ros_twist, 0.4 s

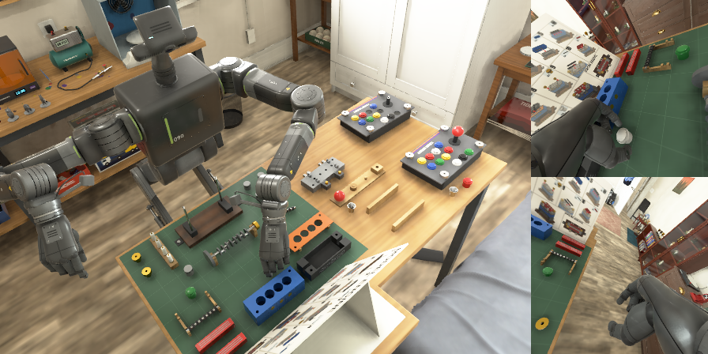R 371 -460 992, 0 0 -100, 95 -30 0, 19, tips 14 23 124, 15 71 126, 6 43 74, -10 41 66, -22 39 60. L 583 -80 826, 0 0 -100, -70 71 0, 22, tips 15 -21 124, 15 -73 125, 6 -43 74, -10 -40 66, -21 -39 59. Base. Camera 1076 -390 1735, -59 40 -70, 64 77 -10

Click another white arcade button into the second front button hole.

right_twist: {linear: {x: 0.000, y: 0.000, z: 0.000}, angular: {x: 0.00, y: 0.00, z: 0.00}}
right_gripper: {position: 0.019}
right_thumb: {thumb_x: 0.000, thumb_y: 0.000, thumb_z: 0.000}
right_index: {index_x: 0.000, index_y: 0.000, index_z: 0.000}
right_middle: {middle_x: 0.000, middle_y: 0.000, middle_z: 0.000}
right_ring: {ring_x: 0.000, ring_y: 0.000, ring_z: 0.000}
right_little: {little_x: 0.000, little_y: 0.000, little_z: 0.000}
left_twist: {linear: {x: 0.000, y: 0.000, z: 0.000}, angular: {x: 0.00, y: 0.00, z: 0.00}}
left_gripper: {position: 0.014}
left_thumb: {thumb_x: 0.000, thumb_y: -0.012, thumb_z: 0.000}
left_index: {index_x: 0.001, index_y: 0.012, index_z: 0.000}
left_middle: {middle_x: 0.000, middle_y: 0.000, middle_z: 0.000}
left_ring: {ring_x: 0.000, ring_y: 0.000, ring_z: 0.000}
left_little: {little_x: 0.000, little_y: 0.000, little_z: 0.000}
cmd_vel: {linear: {x: 0.000, y: 0.000}, angular: {z: 0.000}}
